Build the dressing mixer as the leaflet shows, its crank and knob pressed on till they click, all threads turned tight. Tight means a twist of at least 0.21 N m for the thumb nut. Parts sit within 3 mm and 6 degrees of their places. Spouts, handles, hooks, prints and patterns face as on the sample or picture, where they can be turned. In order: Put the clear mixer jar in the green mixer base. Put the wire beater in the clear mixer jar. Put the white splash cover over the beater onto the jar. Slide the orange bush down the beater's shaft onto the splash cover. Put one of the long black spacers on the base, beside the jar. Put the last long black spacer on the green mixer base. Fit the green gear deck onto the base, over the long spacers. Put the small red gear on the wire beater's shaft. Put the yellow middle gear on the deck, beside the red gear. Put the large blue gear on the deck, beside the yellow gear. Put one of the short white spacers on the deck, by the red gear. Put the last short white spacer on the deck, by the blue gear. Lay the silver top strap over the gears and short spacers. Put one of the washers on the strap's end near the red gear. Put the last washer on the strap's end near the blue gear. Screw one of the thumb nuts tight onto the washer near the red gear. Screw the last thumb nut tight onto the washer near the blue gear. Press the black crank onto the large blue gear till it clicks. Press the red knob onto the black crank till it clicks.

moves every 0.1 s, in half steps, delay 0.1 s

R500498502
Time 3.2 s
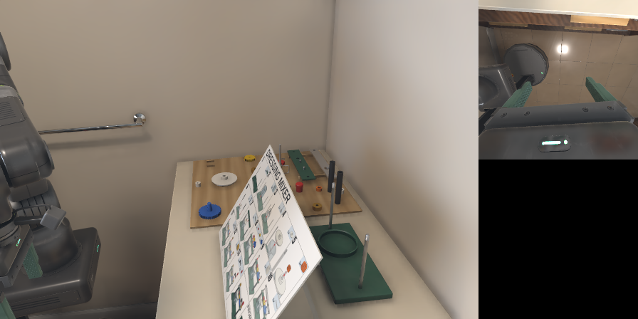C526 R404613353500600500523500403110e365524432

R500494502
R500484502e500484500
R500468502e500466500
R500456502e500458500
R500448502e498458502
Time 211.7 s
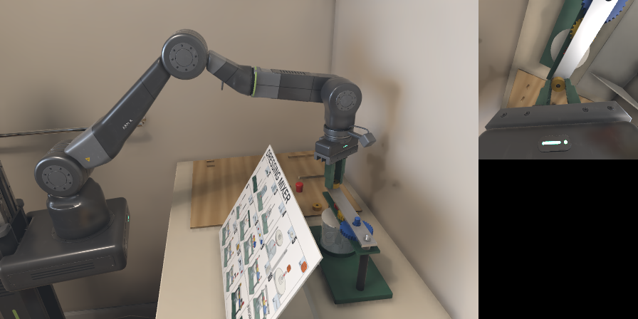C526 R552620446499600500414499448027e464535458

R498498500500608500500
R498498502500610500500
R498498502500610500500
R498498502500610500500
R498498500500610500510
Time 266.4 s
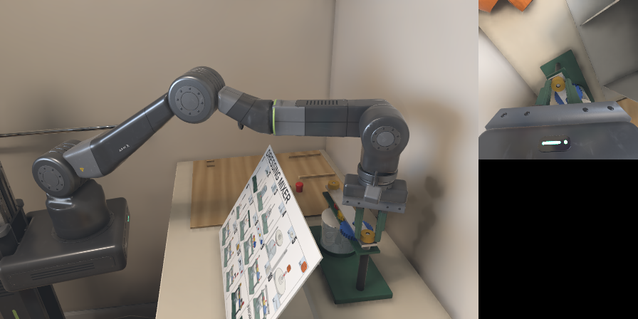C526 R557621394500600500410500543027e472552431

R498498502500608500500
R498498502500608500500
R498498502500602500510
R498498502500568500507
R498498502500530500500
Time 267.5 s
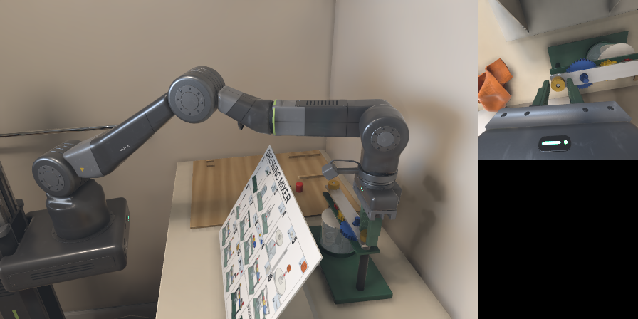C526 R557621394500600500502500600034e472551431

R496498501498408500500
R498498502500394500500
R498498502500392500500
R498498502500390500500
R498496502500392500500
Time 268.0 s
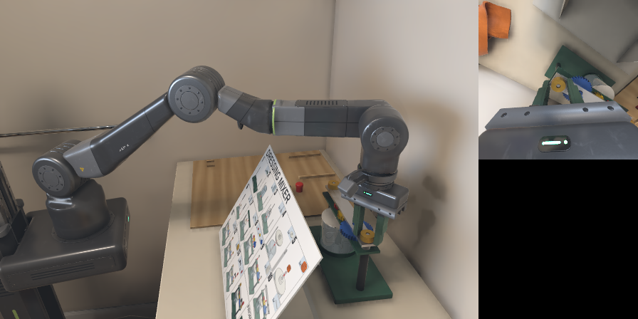C526 R557621394500600500425500566034e472551431

R498498502500392500500
R496498501500392500500
R496498501500392500500
R498498502500392500500
R498498502500392500500
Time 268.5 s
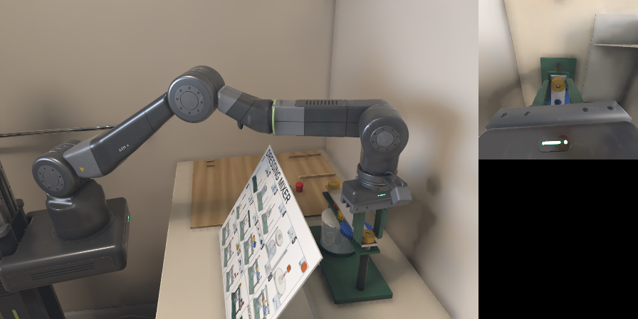C526 R557621394500600500405500470034e472551431

R498498502500392500500
R498498502498390500500
R498498502498390500500
R497496504500392500500
R496498501500392500500
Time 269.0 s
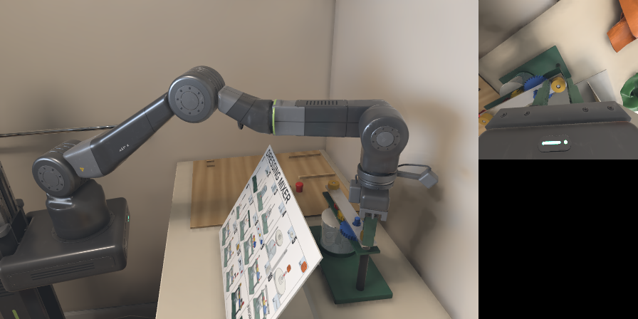C526 R557621394500600500478500402034e472551431

R496498501500392500500
R498498502500392500500
R498498502500392500500
R498498502500392500500
R498496502498392500500
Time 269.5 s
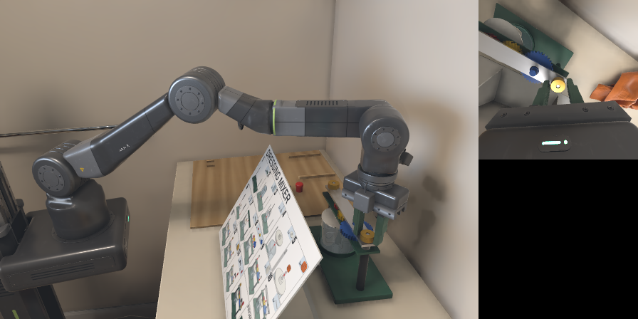C526 R557621394500600500572500431034e472552431

R498498502498392500500
R496498501500392500500
R496498501500392500500
R498498502500390500500
R498498502500390500500
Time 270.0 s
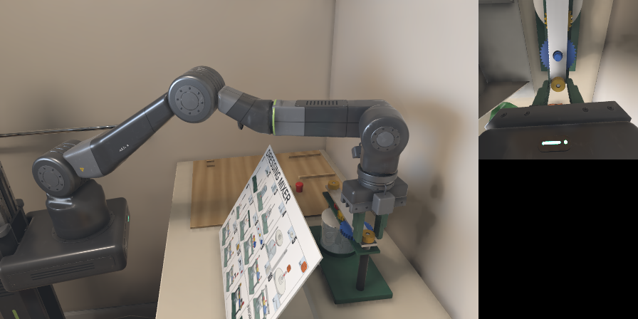C526 R557621394500600500596500527034e472551431

R498498502500392500500
R498496502500400500482
R498496502500434500500
R498498502500470498500
hold
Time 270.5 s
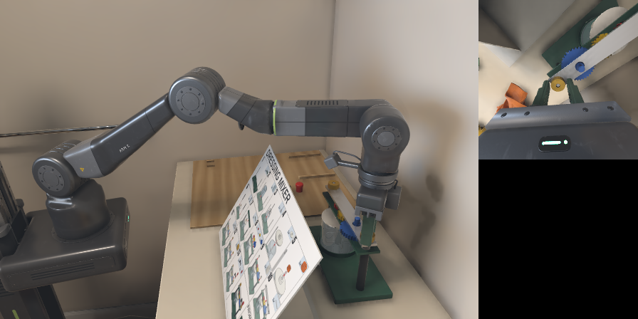C526 R557621394500600500546500589027e472552431

R498498502500498500500
hold
hold
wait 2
R498498502500546500500
R498498502500592500500
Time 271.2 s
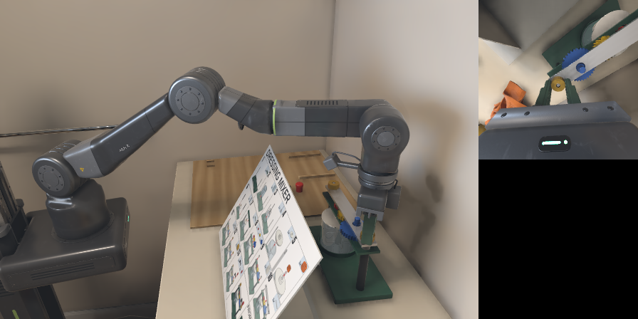C526 R557621394500600500544500590027e472552431

R497498504500608500500
R497498504500608500500
R497498504500608500500
R497498504500608500500
R497498504500608500500
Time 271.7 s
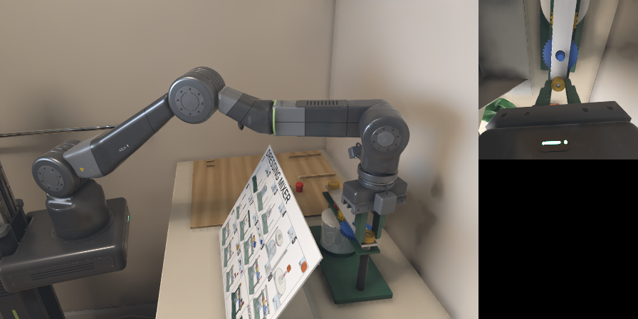C526 R556621394500600500599500515027e472552431

R497498504500608500500
R497498504500608500500
R500498502500608500500
R500498502500608500500
R500498502500608500500
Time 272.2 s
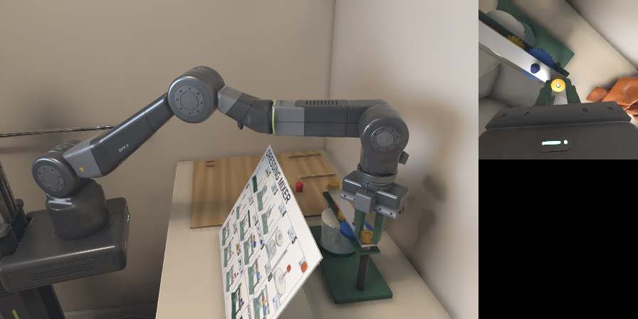C526 R556621394500600500564500423027e472552431

R500498502500610500500
R500498502500610500500
R500498502500608498500
R500498502500608498500
R500498502500608500500
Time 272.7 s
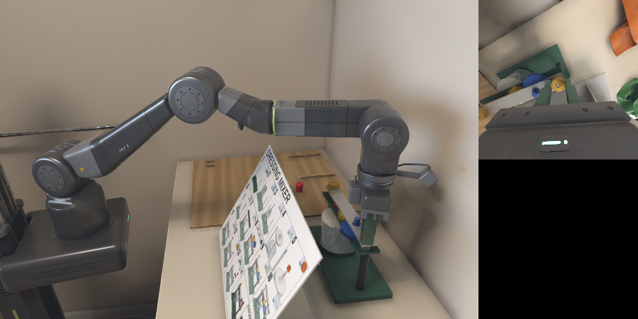C526 R556621394500600500456500410027e472552431

R500498502500608500500
R500498502500608500500
R500498500498608500500
R498498500498608500500
R498498500500608500500
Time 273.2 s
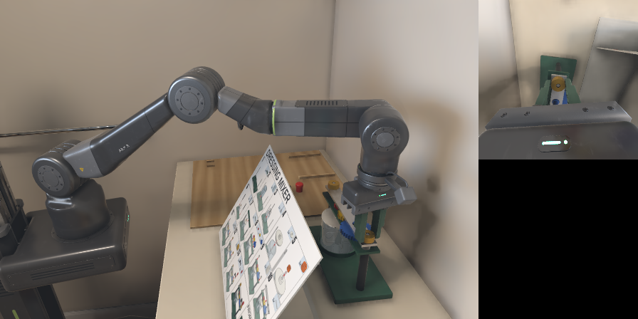C526 R556621394500600500402500481027e472552431

R498498500500610500500
R498498500500610500500
R498498502500608500500
R498498502500608500500
R498498502500610500500
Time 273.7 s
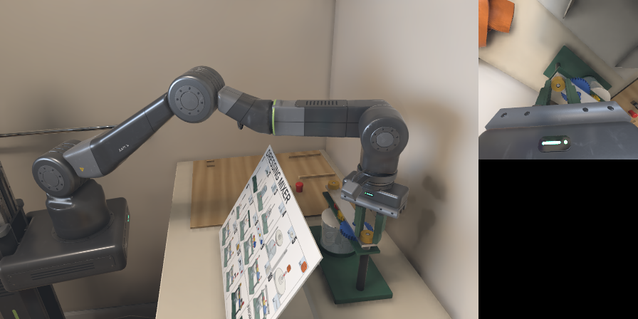C526 R557621394500600500433500575027e472551431

R498498502500500500500
hold
hold
hold
hold
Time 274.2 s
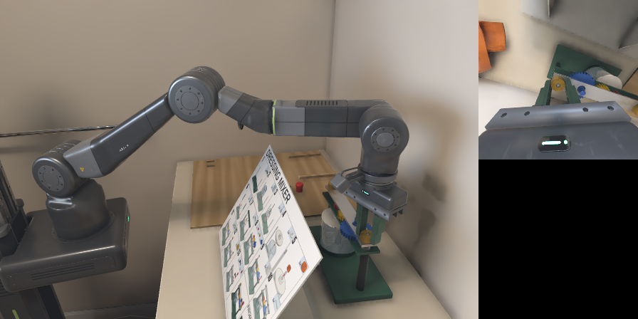C526 R557621394500600500450500586027e472552431

hold
R496498501500508500500
R496498501500516500500
R496498501500514500500
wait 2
R498498502500504500511
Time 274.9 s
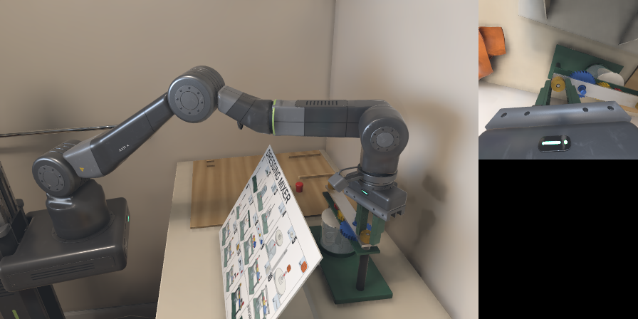C526 R557621394500600500455500589027e472551431

hold
hold
hold
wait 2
R498490502
R498478502
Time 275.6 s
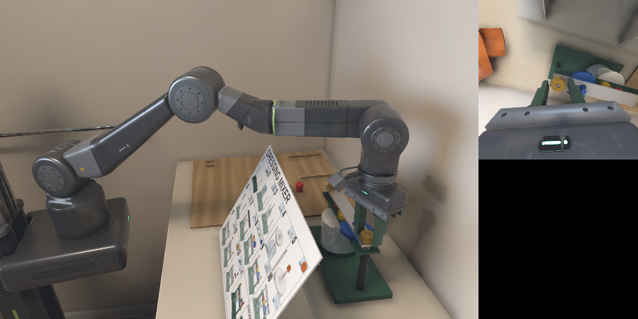C526 R557621394500600500457500590038e472552431

R494468511500498500500
R492462525500492500500
R486468548498484500500
R477482575498476500500
R473488597500470500500
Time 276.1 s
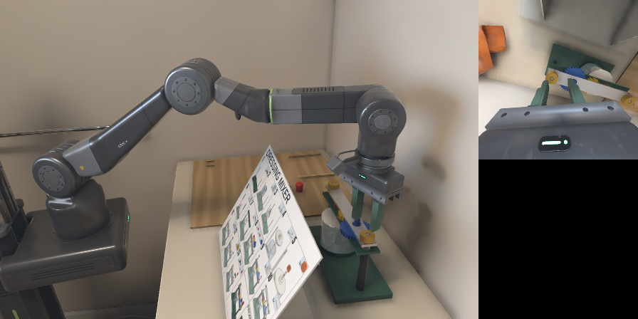C526 R555614402500600500449500586038e468542437

R470488604500468500500
R469490606500466500491
R469492608500464500500
R471496609500464500500
R471500607500466500500
